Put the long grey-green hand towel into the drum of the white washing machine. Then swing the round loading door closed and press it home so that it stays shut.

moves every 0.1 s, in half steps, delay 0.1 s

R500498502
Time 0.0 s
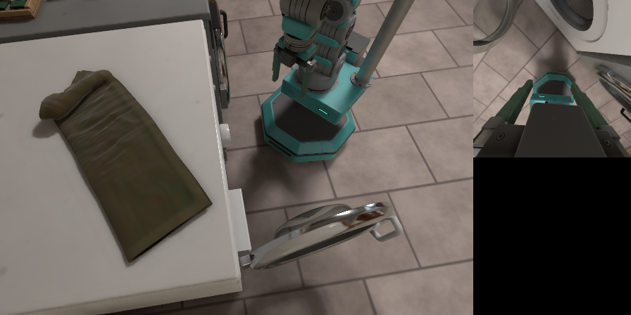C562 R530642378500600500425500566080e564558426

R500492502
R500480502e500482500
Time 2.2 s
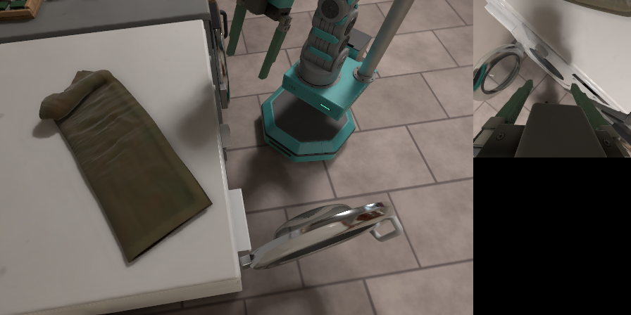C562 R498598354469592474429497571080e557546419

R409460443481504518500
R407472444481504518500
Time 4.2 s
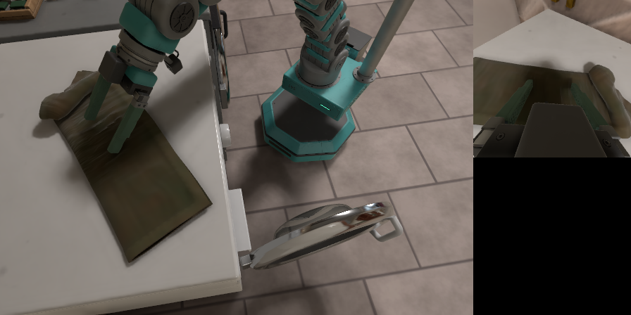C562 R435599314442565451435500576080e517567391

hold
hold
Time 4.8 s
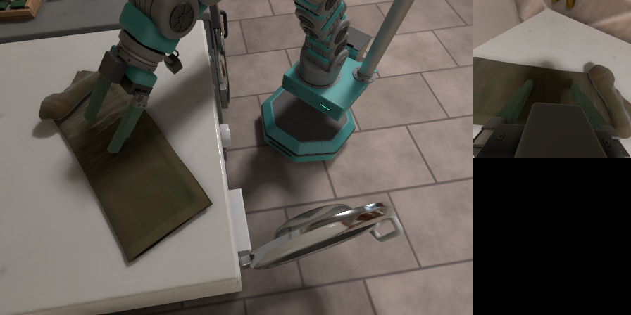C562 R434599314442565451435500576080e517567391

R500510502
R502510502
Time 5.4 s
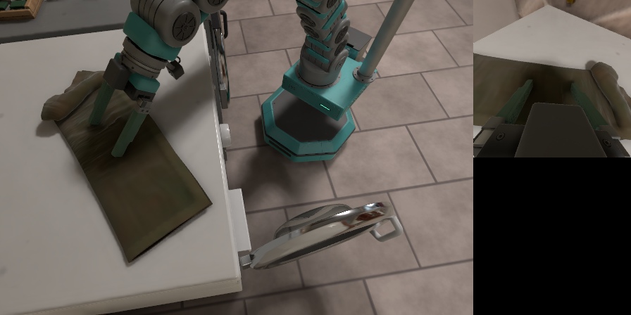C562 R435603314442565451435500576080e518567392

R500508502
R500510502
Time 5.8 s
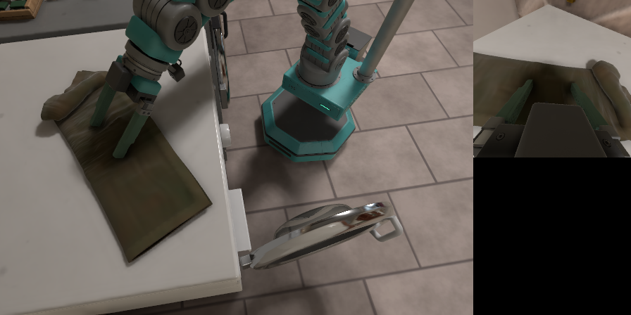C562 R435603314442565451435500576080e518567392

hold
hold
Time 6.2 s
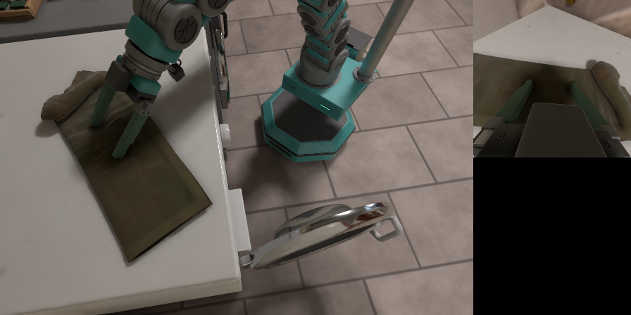C562 R435603314442565451435500576080e518567392

hold
R499506504500500500496
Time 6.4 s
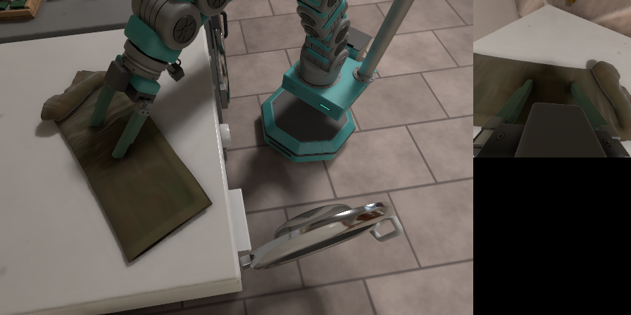C562 R435603314442565451435500576080e517567392

R499512504500500498490
R500510502500500498490
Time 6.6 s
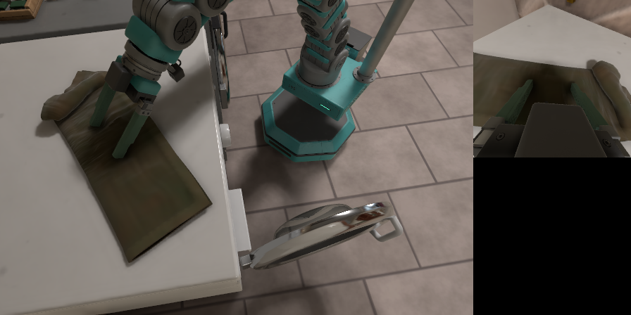C562 R435603314442565451435500576080e518567392

R500510502502500498490
hold
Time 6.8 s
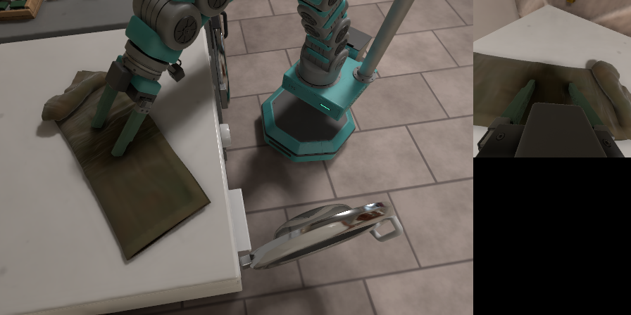C562 R435604315442565451435500576070e518567392

hold
R500510502500500498495
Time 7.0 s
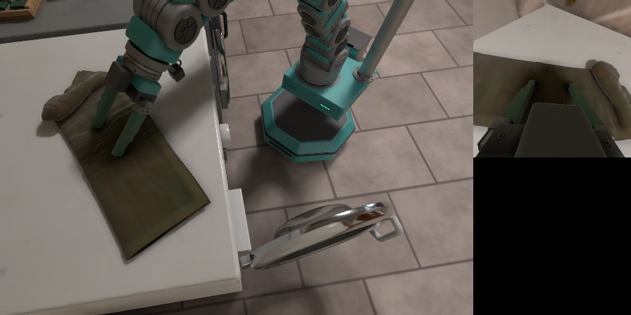C562 R435604315442565451435500576070e518567392

hold
hold
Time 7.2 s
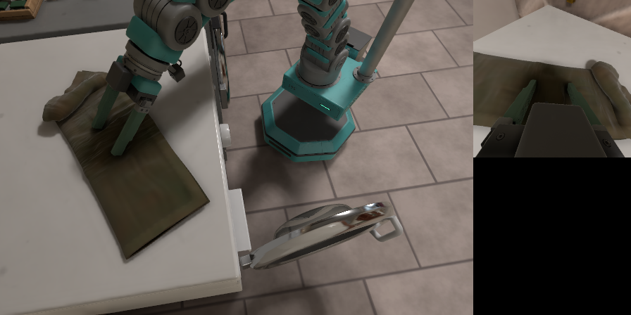C562 R435604315442564450435500576066e518567392

R500510502502502498490
R500510502502502498490
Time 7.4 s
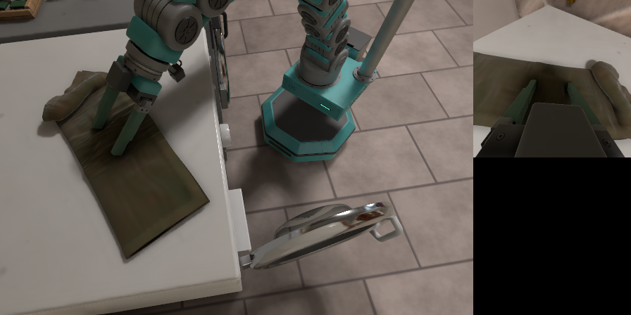C562 R435604315442564450435500576062e518567392

hold
hold
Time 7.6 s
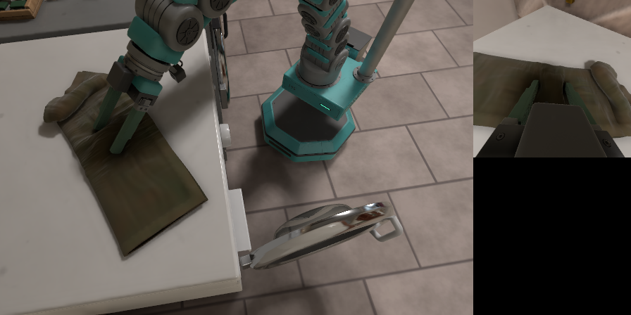C562 R435604315441564451436500577056e518567392

R498510500503500496490
R498510500503500496490
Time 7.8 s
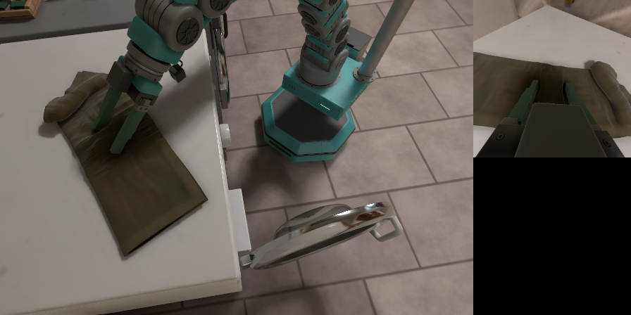C562 R435604315441564451436500577056e518567392

R498510502502500498490
hold
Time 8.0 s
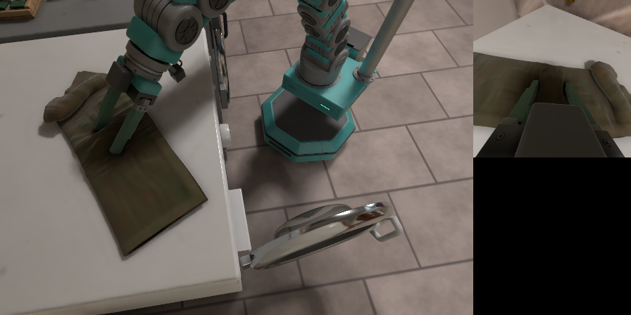C562 R435604315441565451436500577053e518567392

hold
R500510500
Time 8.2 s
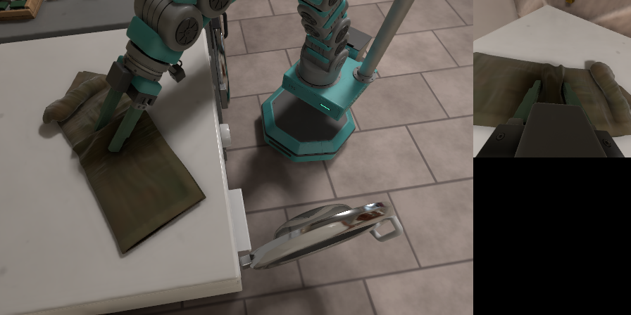C562 R435604315441565451436500577047e518567392

R500510500501500496490
R500510502501500496490
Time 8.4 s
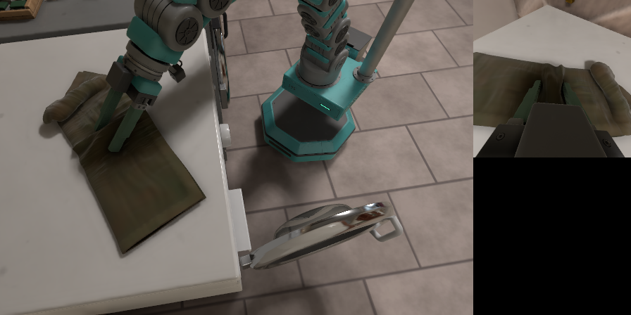C562 R435604314441565451436500577042e518567392

R500510502502500498500
R500510502502500498503
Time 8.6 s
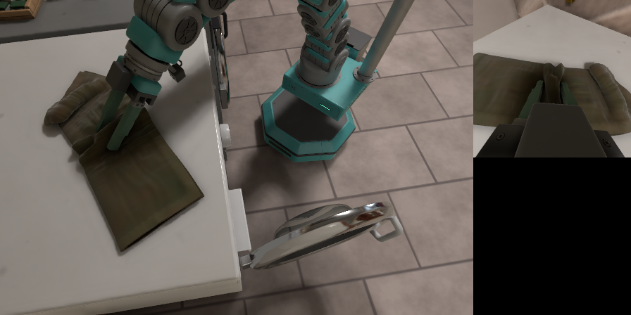C562 R435604315442565451436500577037e518567392

R500510502502500498490
R500510502502500498490
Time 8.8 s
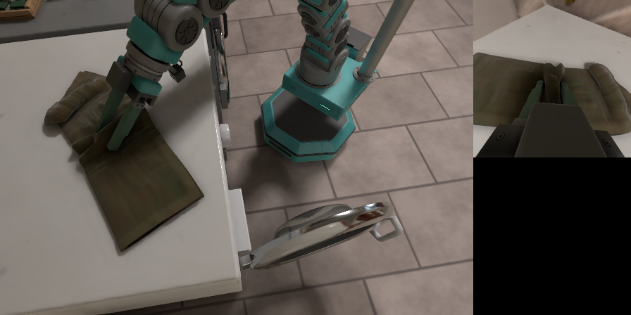C562 R435604315441565451436500577037e518567392

R500510502502500498490
R498510502503500496490
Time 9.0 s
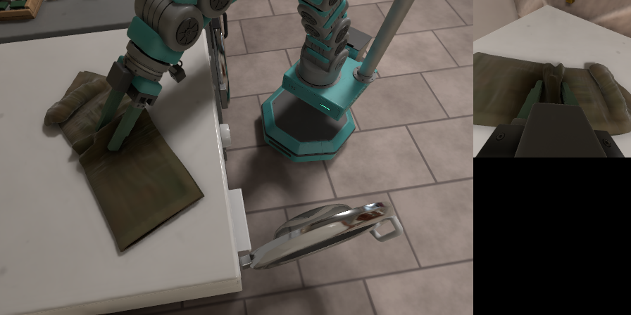C562 R435604315441564451436500577040e518567392

hold
hold
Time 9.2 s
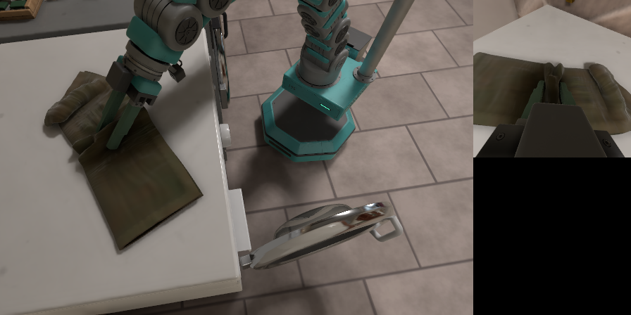C562 R434604315442565451436500577028e518567392

R500510500500500498490
hold
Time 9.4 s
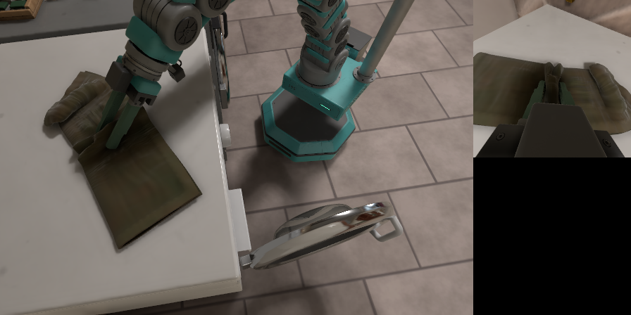C562 R434604315442565451436500577029e518567392

R500512502
hold
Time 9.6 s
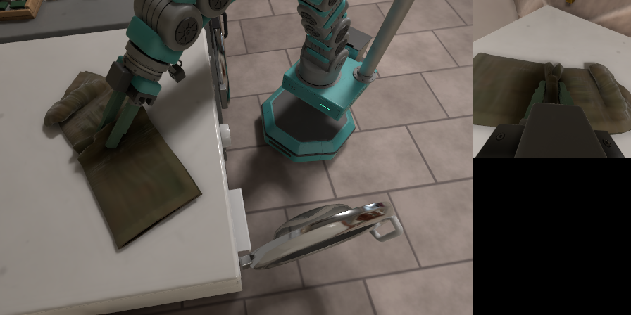C562 R435604315441564451436500577022e518567392

hold
hold
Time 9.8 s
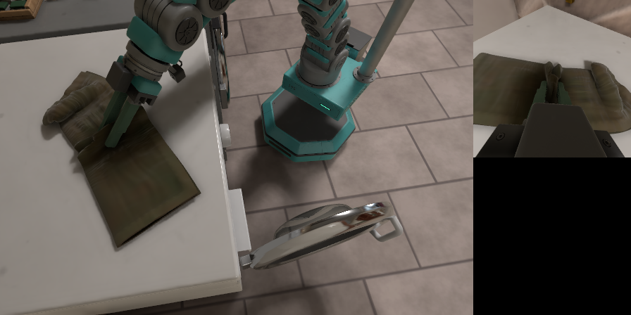C562 R435604315441564451436500577021e518567392

R500510500502500498490
R500510500503500496490
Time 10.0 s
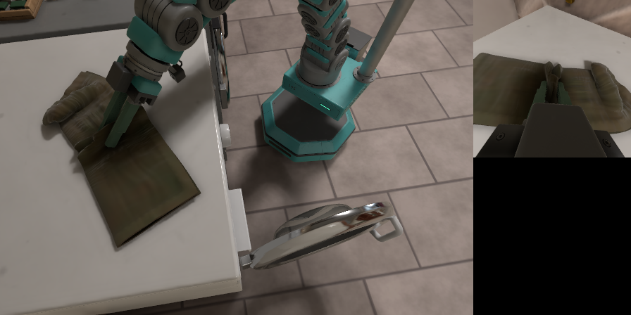C562 R435604315441564451436500577017e518567392

R500512502503500496493
R500512502502498498493
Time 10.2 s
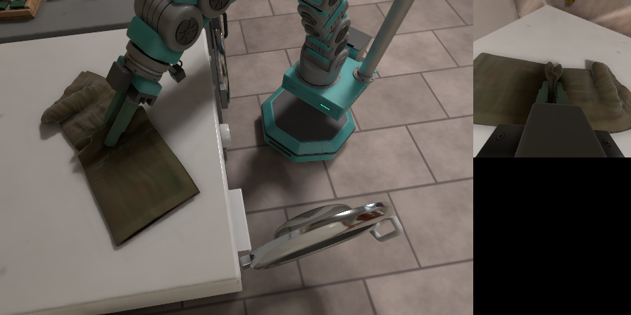C562 R435604314441565451436500577014e518567392

R498512502502498498493
R498512502503500496494
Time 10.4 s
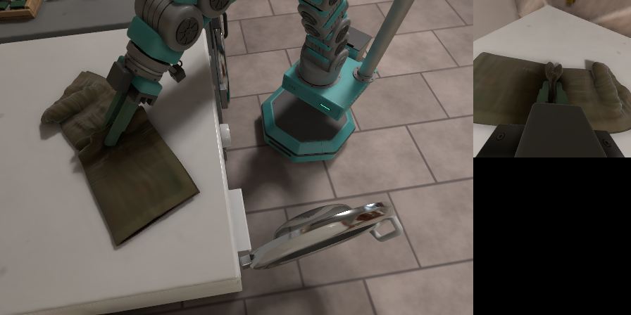C562 R435604314441564451435500576012e518567392

R498510502501500496494
R500502502500500498494
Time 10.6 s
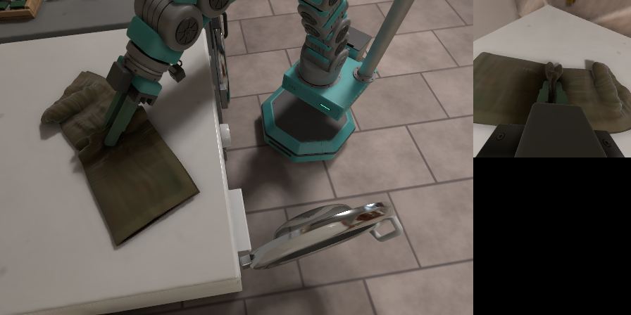C562 R435604314442564451435500576012e518567392

R502490502
R506468503500500500500
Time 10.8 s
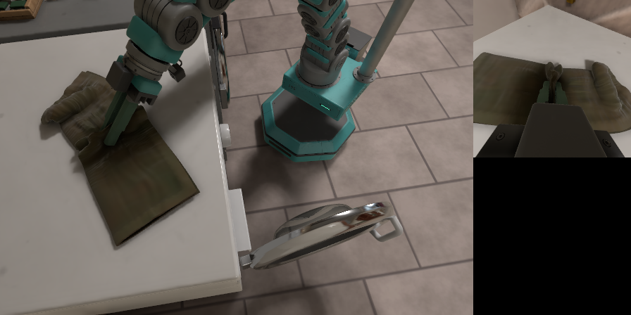C562 R435603314442565451435500576011e518567392

R510444503498500502500
R520422505495500503500
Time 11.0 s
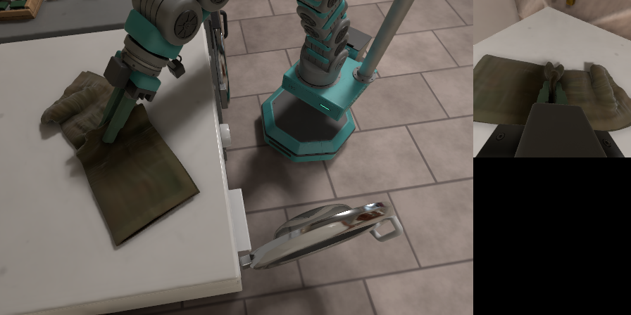C562 R435599315442565451436500576011e518567392

R527414506495500503500
R535414507495500503500
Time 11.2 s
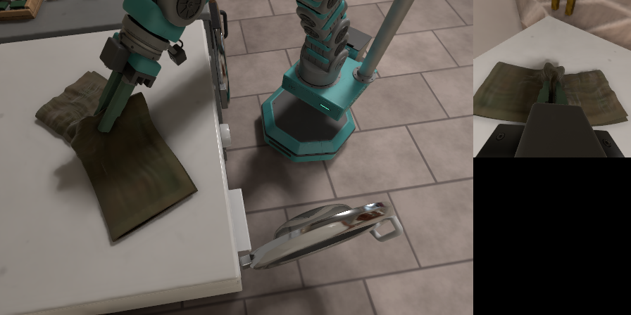C562 R438591315441563450436500577011e519565392

R541420508497500504500
R543432508497500504500
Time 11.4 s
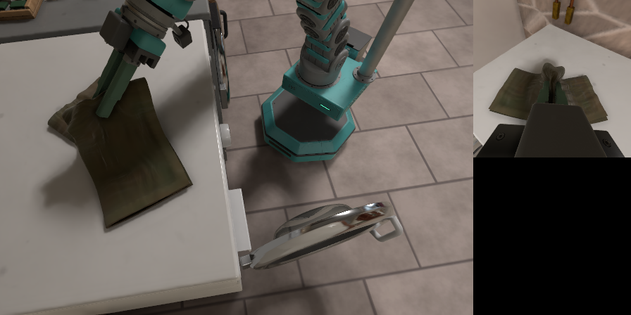C562 R442581316440562449436500577011e521563393

R541448508
R529466506
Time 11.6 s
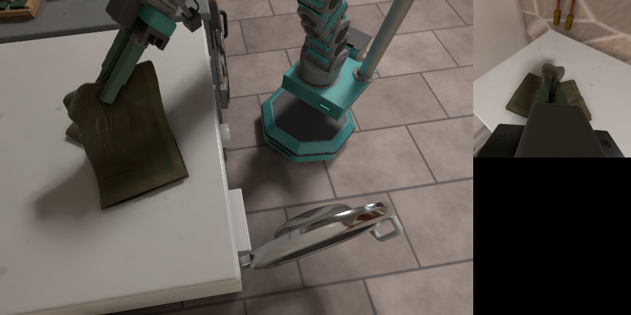C562 R448573317439560449436500577011e526560393

R518482504
R508490503
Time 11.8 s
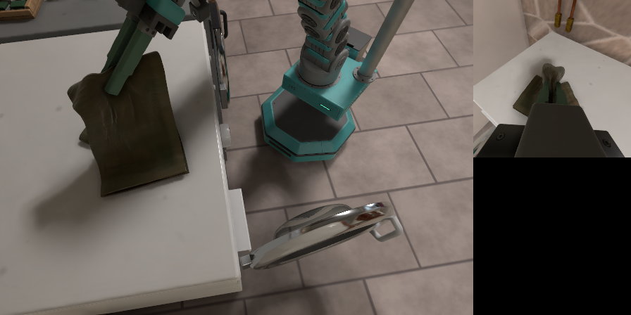C562 R450572317439561449436500577011e526559393

R504494503498498502500
hold
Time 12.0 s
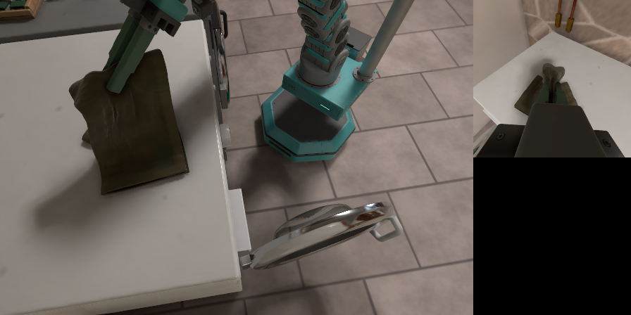C562 R450571317439561449436500577011e527559393

hold
hold
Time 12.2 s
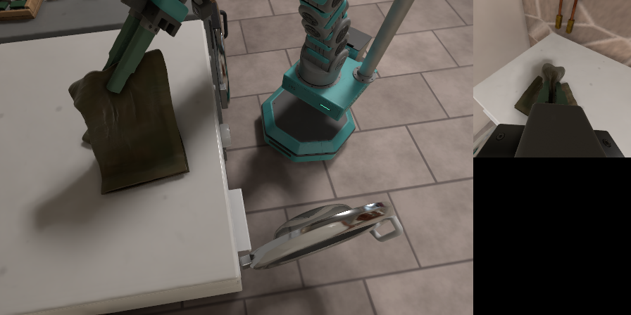C562 R450571317439560448435500576011e528558394

hold
R499498504
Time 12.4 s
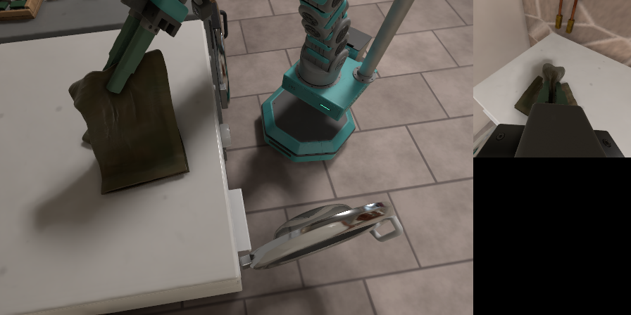C562 R450571317439560448435500576011e528558394

R501496504
R509490505498498500500
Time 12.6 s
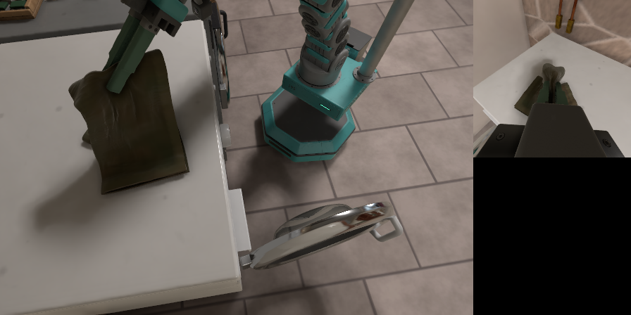C562 R450571317439560448435500576011e528558394

R523480507498496502500
R541466512495494503500
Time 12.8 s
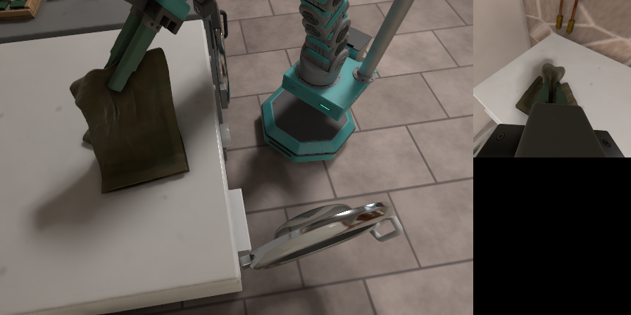C562 R452570317439559447435500576011e528558395

R557452514493490503500
R573442514493488505500
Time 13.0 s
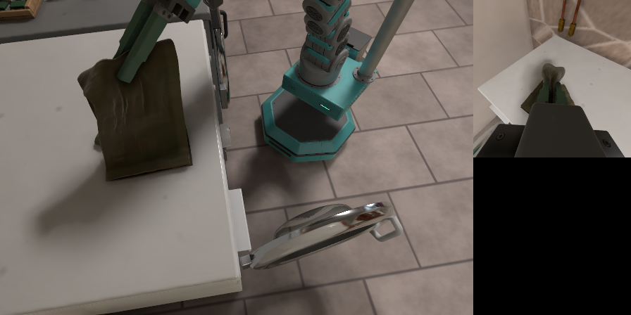C562 R457566319439558445433501574011e532555398

R585442516493486505500
R593450517493484505500
